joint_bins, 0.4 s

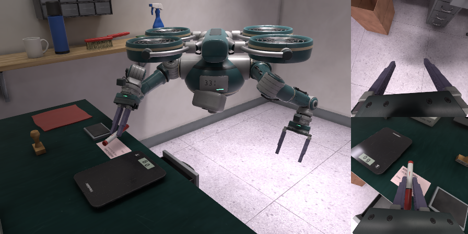R joints 55 42 -22 102 33 -100 -146, 490 -320 287, 68 -19 -71, -26 -96 1, 16. L joints 93 -2 120 125 -65 -93 26, 261 316 88, 41 -30 -86, -47 -88 9, 80. Torso joints 286. Camera 1268 18 715, -90 -15 -42, -15 99 -3

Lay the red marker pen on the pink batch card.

116 131 128 116 125 150 124 35 128 128 128 128 128 128 128 255 128
